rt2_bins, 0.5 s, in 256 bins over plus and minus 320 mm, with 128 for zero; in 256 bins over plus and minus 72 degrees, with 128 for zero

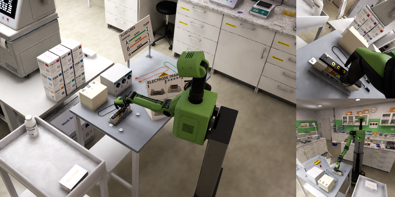R 620 -331 957, 1 -13 -99, 97 -23 4, 20, tips 15 23 124, 15 71 125, 6 44 74, -10 40 66. Base. Camera -136 1118 2586, 26 -68 -68, -92 -38 3

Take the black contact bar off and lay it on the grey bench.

0 128 128 125 128 128 128 207 128 129 128 128 127 128 128 128 128 128 128 128 128 128 128
